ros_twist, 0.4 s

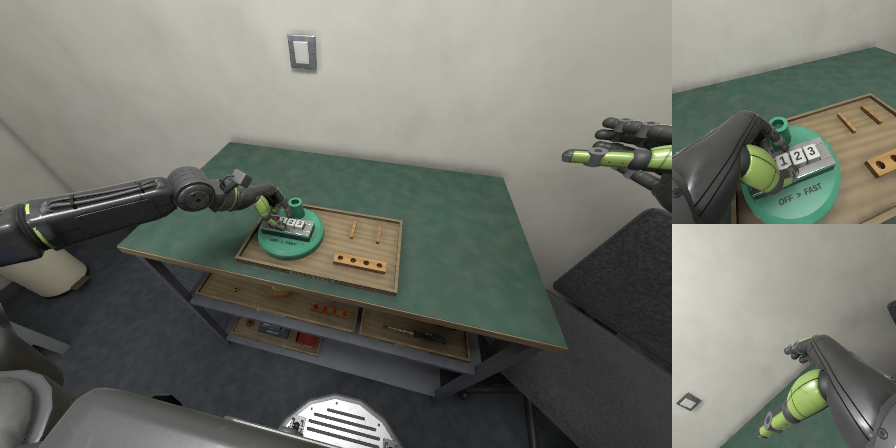R 454 -258 358, 67 72 -18, 73 -68 3, 96, tips 15 -12 123, 21 106 124, 4 106 125, -13 107 122, -28 104 102. L 487 227 77, -1 -51 -86, -100 5 -2, 12, tips 17 -28 124, 16 -66 126, 6 -43 74, -10 -40 66, -21 -39 59. Base. Camera 94 16 516, 67 14 -73, 20 -98 0

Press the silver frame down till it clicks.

right_twist: {linear: {x: 0.001, y: 0.001, z: 0.000}, angular: {x: 0.00, y: 0.00, z: 0.00}}
right_gripper: {position: 0.096}
right_thumb: {thumb_x: 0.000, thumb_y: 0.000, thumb_z: 0.000}
right_index: {index_x: 0.000, index_y: 0.000, index_z: 0.000}
right_middle: {middle_x: 0.000, middle_y: 0.000, middle_z: 0.000}
right_ring: {ring_x: 0.000, ring_y: 0.000, ring_z: 0.000}
right_little: {little_x: 0.000, little_y: 0.000, little_z: 0.000}
left_twist: {linear: {x: 0.001, y: -0.002, z: 0.003}, angular: {x: 0.01, y: 0.00, z: 0.02}}
left_gripper: {position: 0.020}
left_thumb: {thumb_x: -0.004, thumb_y: 0.001, thumb_z: 0.001}
left_index: {index_x: -0.002, index_y: -0.002, index_z: -0.002}
left_middle: {middle_x: 0.000, middle_y: 0.000, middle_z: 0.000}
left_ring: {ring_x: 0.000, ring_y: 0.000, ring_z: 0.000}
left_little: {little_x: 0.000, little_y: 0.000, little_z: 0.000}
cmd_vel: {linear: {x: 0.000, y: 0.001}, angular: {z: 0.002}}
